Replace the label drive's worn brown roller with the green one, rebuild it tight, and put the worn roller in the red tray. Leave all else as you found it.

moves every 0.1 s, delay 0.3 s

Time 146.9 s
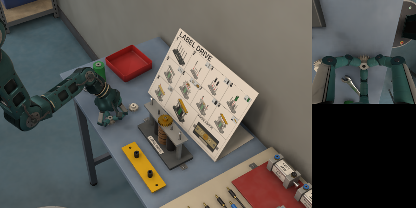C546 R457809523501600500400501498019t500482635i515508635m485509635e400739471

Ri502501501
R501494499
R502483499500501501500t500500501
R508470497500503500500t500501501m500500501
R517461492500506500500
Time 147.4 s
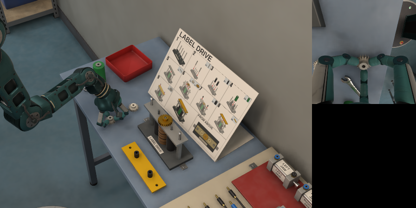C546 R457809523500600500400500498028t500477635i518511635m481511635e400740471

R525458487500509500500
R531459485500510500500
R534463483499510500500
R536466482499511500500i500500501
R538468481499512500500
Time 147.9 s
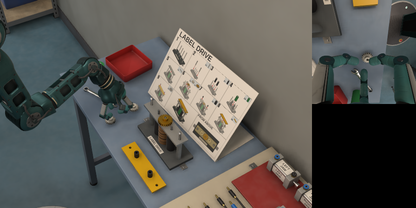C546 R465791519500600501400500509028t500478636i519511636m481511636e403739473

R540470480500512500500
R541473479500512500500
R542477478499512500500
R544483478499511500500
R544491478499510500500
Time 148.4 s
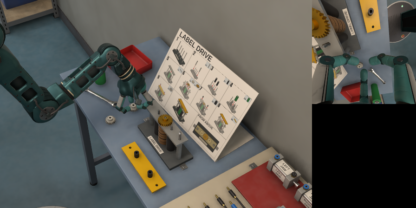C546 R485774509500600501404500529028t500478636i519511637m481511636e418735478

R538503481500508500500
R528517486500506499500
R516524491500505499500
R507523496
R501516500
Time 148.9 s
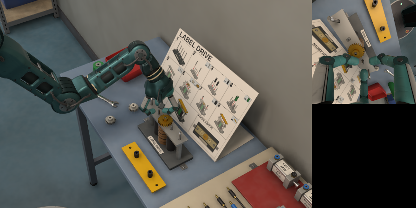C546 R506770498499600500411499545028t500478636i519511637m481511636e433728480

R499508501
hold
hold
hold
Ri501500500
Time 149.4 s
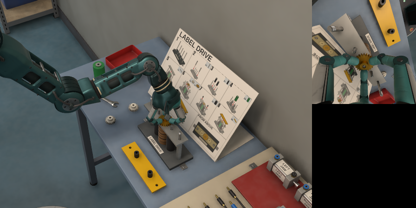C546 R509778497500600500412500548028t500478636i519511636m481511636e433728479

Rt500500501
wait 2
Rt500504501i496498501m504498501
hold
Rt500504500m504498500
Rt500504500i496497500m505497500
Rt500504500i496498500
